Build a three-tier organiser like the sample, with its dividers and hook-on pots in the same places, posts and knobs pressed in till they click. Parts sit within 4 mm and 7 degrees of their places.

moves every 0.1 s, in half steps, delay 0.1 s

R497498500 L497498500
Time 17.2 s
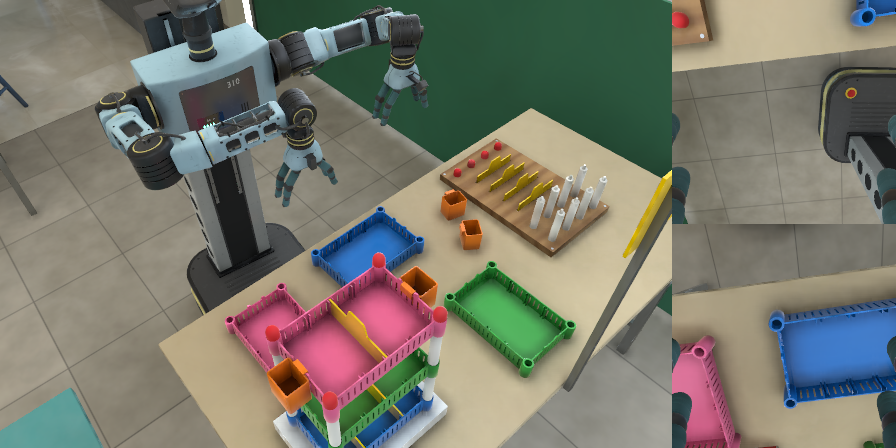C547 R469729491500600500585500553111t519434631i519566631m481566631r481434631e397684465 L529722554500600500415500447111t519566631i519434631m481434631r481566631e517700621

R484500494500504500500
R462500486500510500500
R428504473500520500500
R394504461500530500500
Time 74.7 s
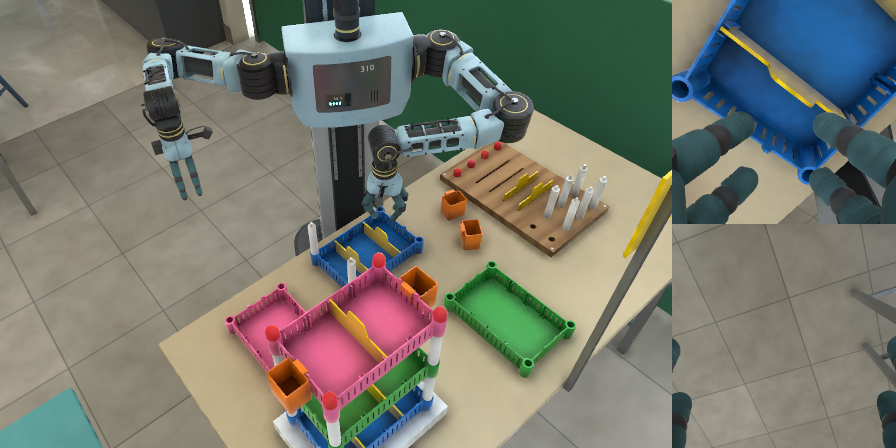C547 R392736515500600500534500406111t519434631i519566631m481566631r481434631e374696584 L517761501503600502403502524032t519524631i519476631m481476631r481524631e589704517

B487534451
B491525464
B494516477
hold
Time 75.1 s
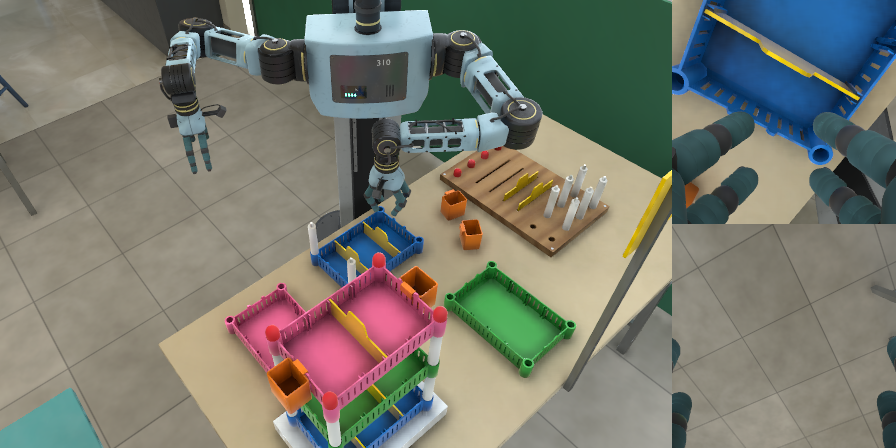C547 R396736536500600500521500402111t519434631i519566631m481566631r481434631e390696609 L518761505503600501407502537032t519524631i519476631m481476631r481524631e592704511

hold
hold
hold
hold
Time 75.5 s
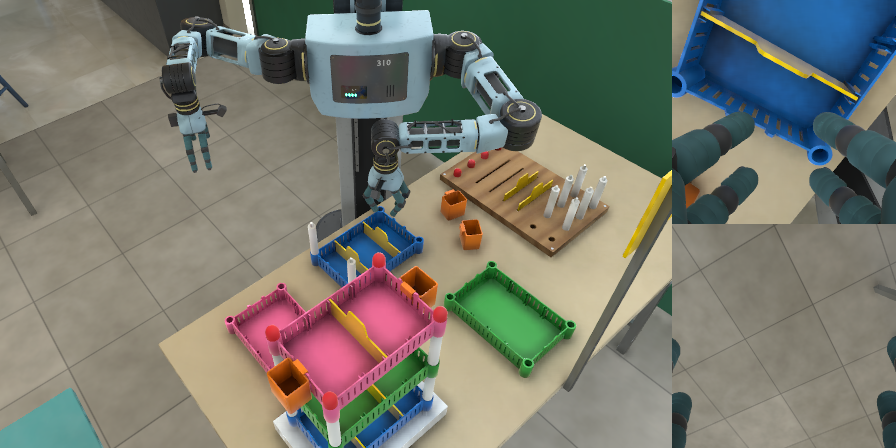C547 R396737536500600500520500402111t519434631i519566631m481566631r481434631e391696611 L517761505503600501407502538032t519524631i519476631m481476631r481524631e592704510

L507498504t500501500m500499500r500501500
L527498505500498500500t500502500i500498500m500498500r500502500
L555494507500496500500
L596492510500494500500m500498500
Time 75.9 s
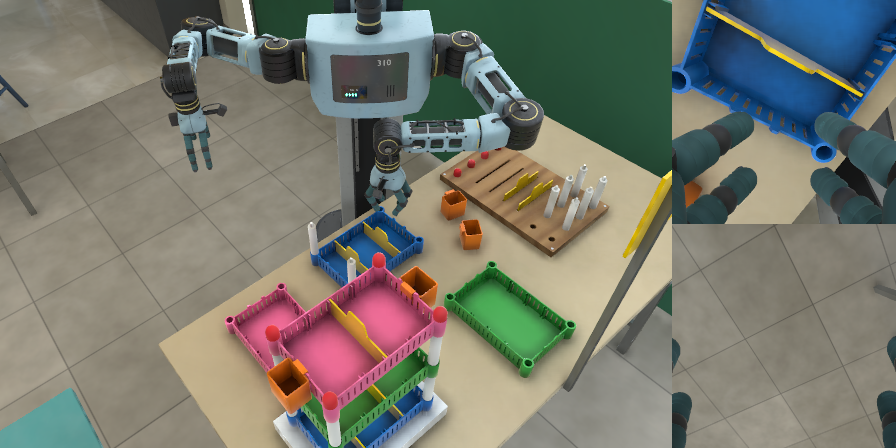C547 R396736537500600500520500402111t519434631i519566631m481566631r481434631e391696611 L520761506503600501407502537034t519525631i519475631m481475631r481525631e593704511

L628488516500492500500
L649488521500492500500
L658486524500492500500
L660486525501490498500
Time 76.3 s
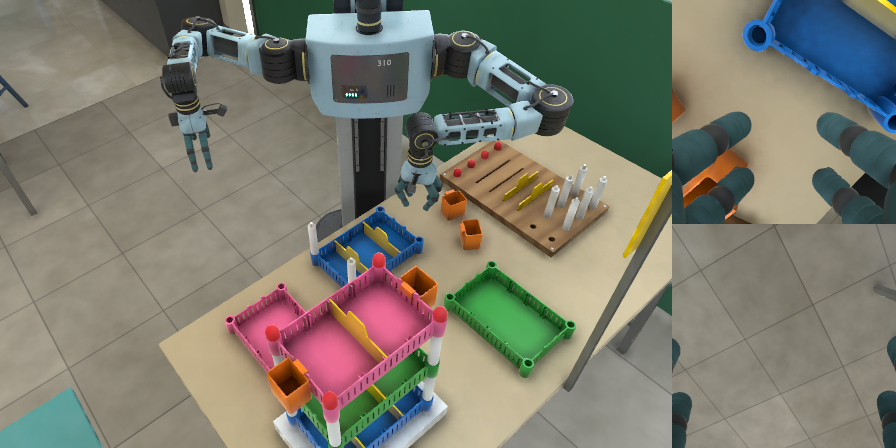C547 R396736537500600500520500402111t519434631i519566631m481566631r481434631e392696612 L541759508502600501406502533036t519526631i519474631m481474631r481525631e612703521

L658484526501490498500
L659486529501490498500
L657486531501490498500
L658486533503490500500
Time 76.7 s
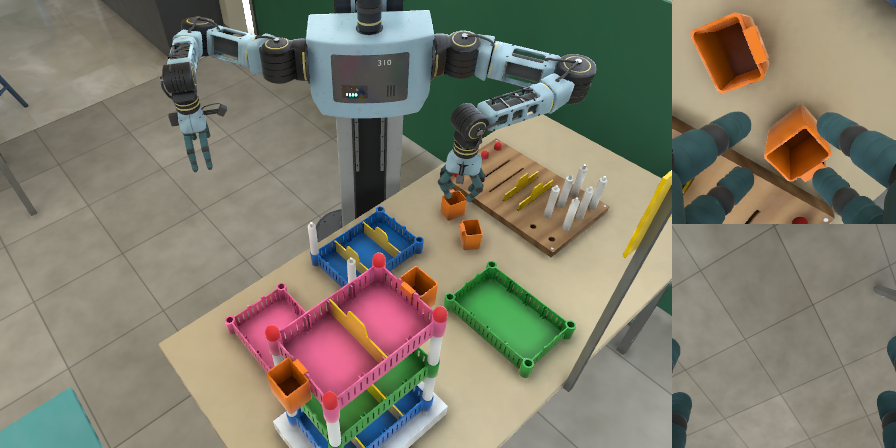C547 R396736537500600500520500402111t519434631i519566631m481566631r481434631e392696611 L569757512501600501404501528036t519526631i519474631m481474631r481525631e632700547

L658484536501490498500
Re499500502 L658484539501490498500e503482664
L655486542501490498500e490490651
L654486547500492500500e474492633
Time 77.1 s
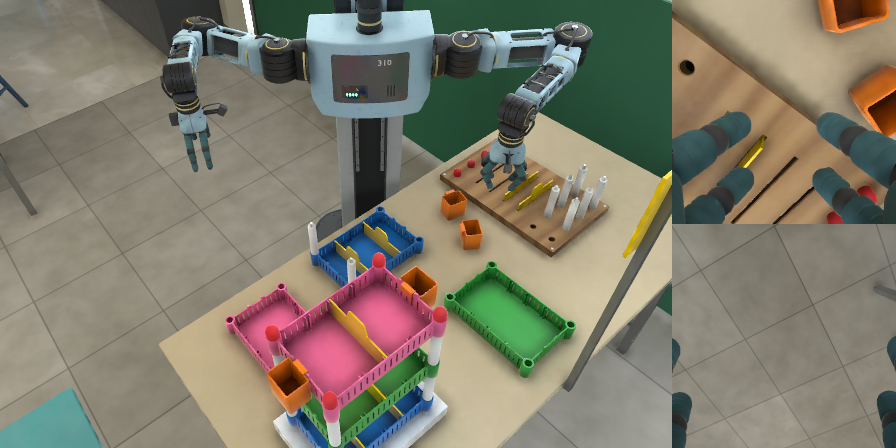C547 R397736537500600500520500402111t519434631i519566631m481566631r481434631e391696611 L596754518501600502402500522036t519526631i519474631m481474631r481525631e637695578

L653486551500492500500e469496618
Re498504499 L651486557501490498500
L651486560501490498500
L647486561501490498500
